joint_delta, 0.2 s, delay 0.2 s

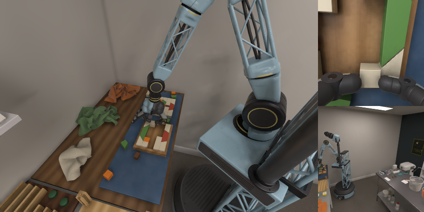R joints -14 27 18 134 -25 19 18, 473 232 49, 5 3 -100, 82 58 5, 21, tips 0 -25 158, 30 110 168, 0 20 161, -30 110 168. Torso joints 514. Camera 16 606 687, 56 -51 -65, -66 -75 3

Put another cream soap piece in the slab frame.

R500501500499500500500499i500500500r500500500
